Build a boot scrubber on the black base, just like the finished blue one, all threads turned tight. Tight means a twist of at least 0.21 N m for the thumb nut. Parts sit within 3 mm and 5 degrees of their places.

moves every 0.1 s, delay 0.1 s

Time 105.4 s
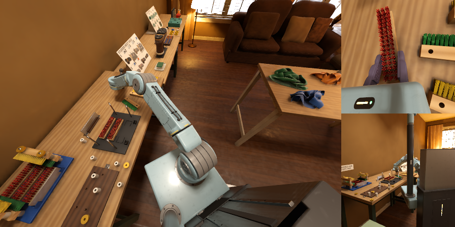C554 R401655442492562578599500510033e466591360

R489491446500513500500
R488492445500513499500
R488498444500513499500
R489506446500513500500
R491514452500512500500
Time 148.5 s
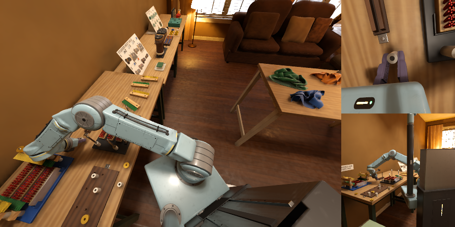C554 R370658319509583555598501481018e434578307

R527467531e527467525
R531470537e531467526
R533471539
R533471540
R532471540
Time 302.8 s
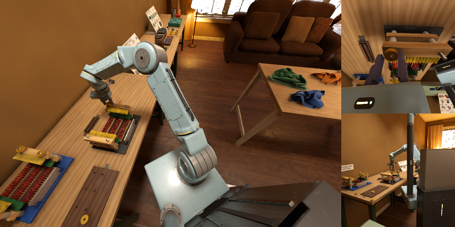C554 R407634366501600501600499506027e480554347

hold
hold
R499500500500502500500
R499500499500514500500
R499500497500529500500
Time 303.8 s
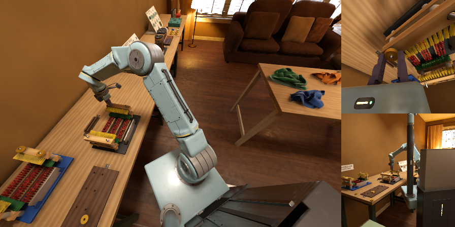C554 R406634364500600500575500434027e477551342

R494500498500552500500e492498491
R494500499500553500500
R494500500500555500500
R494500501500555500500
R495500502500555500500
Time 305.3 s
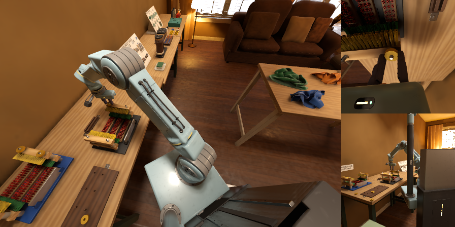C554 R400634367500600501401500512027e463550327

R501500501500520500500
R501500501500521500500
R501500501500520500500
R500500500500516500500
R500500500500511500500
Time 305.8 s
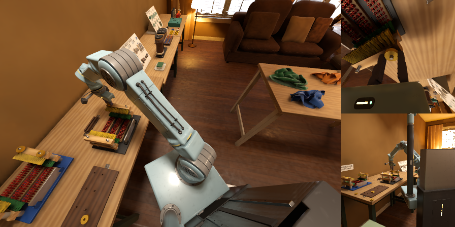C554 R401634368500600501413500549027e462550325

R500500500500508500500
R500500499500507500500
R500500499500507500500
R500500499500507500500
R500500499500507500500
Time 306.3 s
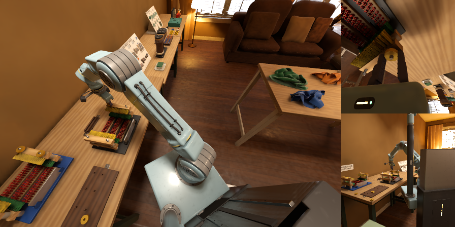C554 R401634369501600501422500562027e461550324

R500500499500507500500
R500500500500499500500
hold
hold
hold
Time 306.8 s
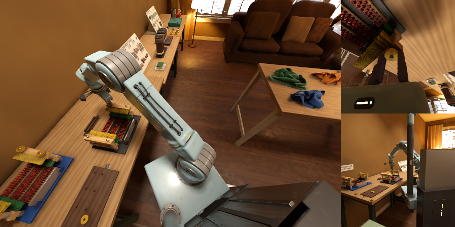C554 R401634369501600501425500566027e461550324

hold
R500500500500505500500
R501500501500509500500
R501500500500508500500
R500500500
R500500500
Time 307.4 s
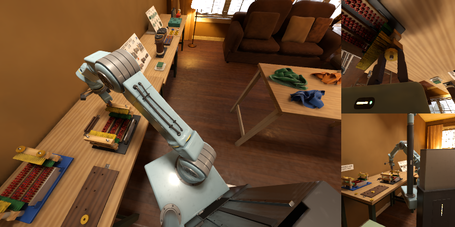C554 R401634369501600501430500572027e461550324

hold
R500500500500501500511
hold
hold
hold
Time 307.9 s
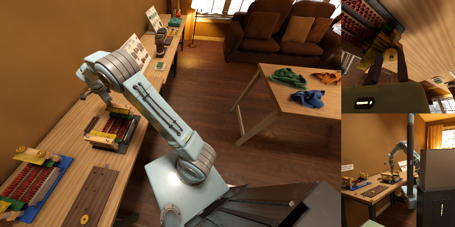C554 R401634369501600501431499572038e461550324

hold
hold
R499494501
R498487500500499500500
R500482491500492500500
R502482478500484500506
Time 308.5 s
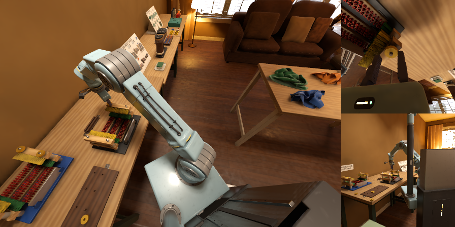C554 R401630369501600501429499571038e461549323

R503488466500476500500
R503496457500469500500
R504500454500467500500
R505499453500467500500
R504499454500467499500
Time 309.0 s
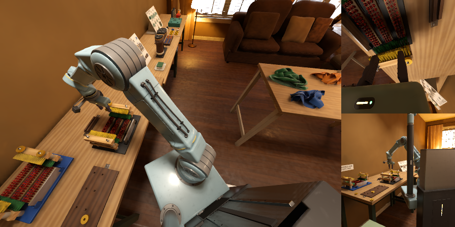C554 R403626348500600501403499526044e467540315

R503500454500467499500
R504500453499467500500
R505499454499468500500
R504500454500467500500
R504501454500467500500
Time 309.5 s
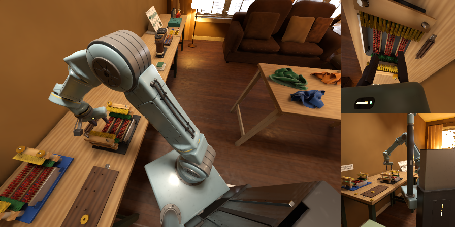C554 R405626322500600501407500463044e473533307

R504500453500467500500
R504500453500467499500
R504503453500467499500
R504507455500468500500
R504512453500467500500
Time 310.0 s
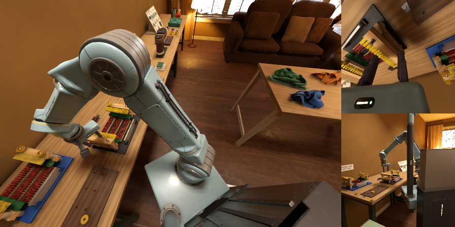C554 R407627296500600501448501415044e474530300

R504516454500467500500
R505518453500467500500
R505518453500467500500e485509493
R504517454500467500500
R504517454499467500500
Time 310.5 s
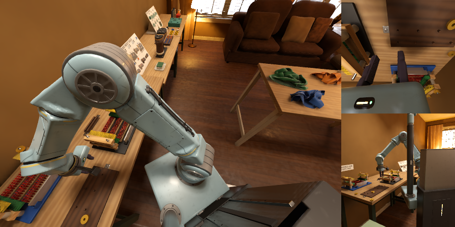C554 R409636270500600501509501400044e468533295

R504517452499467500500
R504518453500467500500
R504518454500468500500
R505517454500468500500
R504516458500470500500
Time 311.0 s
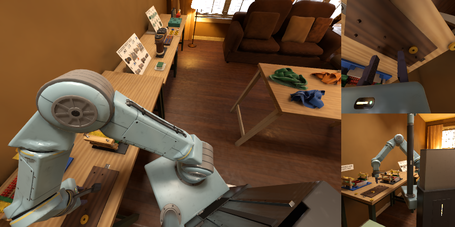C554 R411646244500600501567501426044e457540287

R504514461500472500500
R503511472500480500500
R501506483500488501500
R501503493
R500501498499499500500
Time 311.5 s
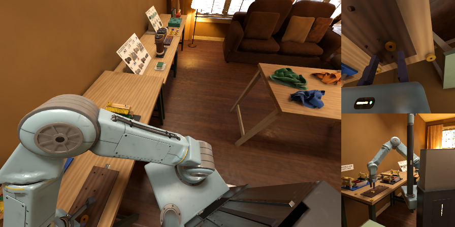C554 R413652229499600501590501457044e450547278

hold
R500500500500500500500
hold
R500503500
R500509500
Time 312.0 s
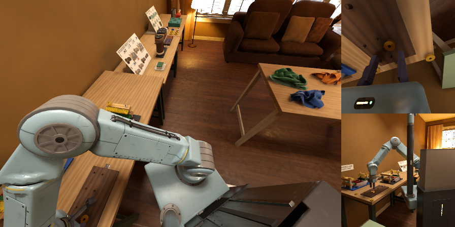C554 R413652228499600501590501457044e449547278

R500516500
R500521501
R499520501
R499515500
R497508501
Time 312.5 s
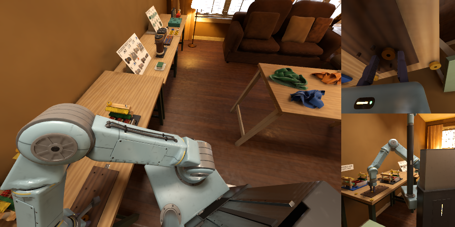C554 R413661229499600501590501457044e446552276

R494503503
R495501503
hold
hold
R500500500500501500460
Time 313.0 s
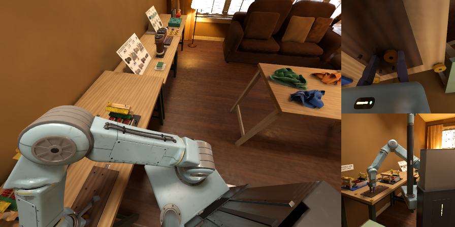C554 R411663229499600501590501457044e444554276

R500500500500500500460
R500500500500500500460
R500500500500500500463
hold
hold
